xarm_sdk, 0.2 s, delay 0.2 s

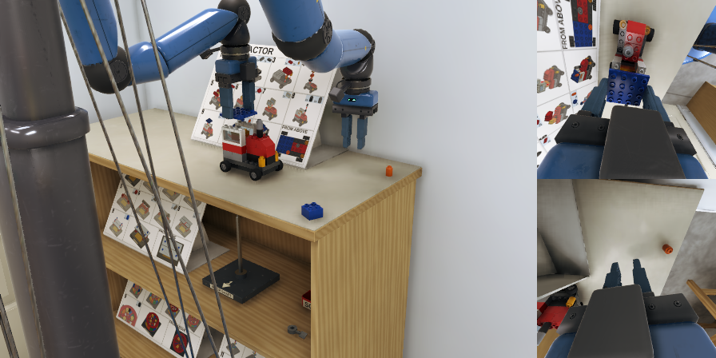R 602 -76 71, 0 0 -100, 26 -97 0, 24. L 447 151 148, 0 1 -100, -100 -2 0, 63. Base. Camera -445 -737 458, 69 62 -36, 66 -75 -3
right.set_servo_cartesian([601.8, -76.2, 70.9, 180.0, 0.0, 14.8])
right.set_gripper_position(220)
left.set_servo_cartesian([447.4, 151.1, 148.0, -179.9, 0.3, -88.6])
left.set_gripper_position(567)
base.move(0.0, 0.0, 0.0)

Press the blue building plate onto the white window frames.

right.set_servo_cartesian([601.4, -75.7, 71.2, 180.0, 0.0, 14.8])
left.set_servo_cartesian([447.8, 149.4, 134.7, -179.9, 0.1, -89.1])
left.set_gripper_position(477)
base.move(0.1, 0.1, 0.0)
